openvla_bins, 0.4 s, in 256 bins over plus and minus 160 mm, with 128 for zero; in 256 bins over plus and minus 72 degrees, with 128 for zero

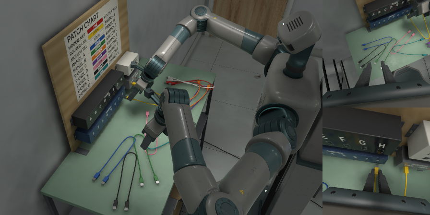R -153 -54 1514, -50 52 70, 33 -63 70, 14. L -45 120 1045, -32 54 78, 58 -54 61, 36. Base. Camera 1054, 2 -74 -67

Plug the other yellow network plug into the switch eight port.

119 126 130 128 128 128 0 128 128 128 128 128 128 72 128 128 128
